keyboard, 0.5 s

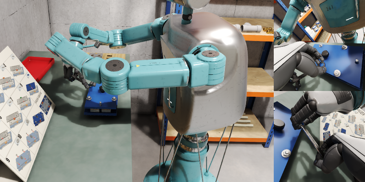R -253 557 1068, 0 100 -1, -33 -1 -94, 0, tips 17 39 106, 19 51 108, 7 44 68. L -169 534 996, 13 99 -9, -60 1 -80, 15, tips 15 -32 124, 24 -63 125, 6 -62 125. Base. Camera 635, 2 49 87, 100 -5 0

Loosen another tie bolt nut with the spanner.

R> d25 f6 s13 i1 e17 L> d1 f8 s34 i1 e17 x15 thumb 0 -2 0 index 0 1 0 middle 0 1 0
